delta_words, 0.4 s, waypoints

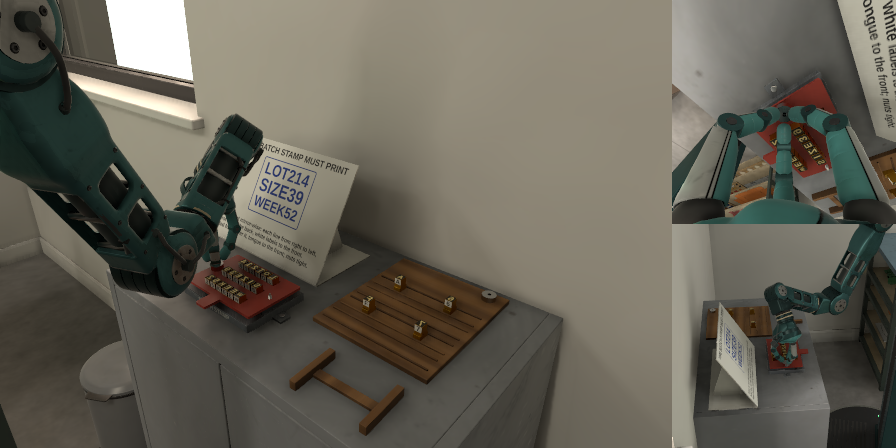R -230 468 834, 0 100 0, 96 0 -27, 13, tips 0 -15 152, 13 8 152, -13 8 153. Base. Camera 1426, 0 43 90, 100 0 0

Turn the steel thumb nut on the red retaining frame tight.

R down 10 away 1 cw 18 close 1t500500500i500500500m500500500 B500500500
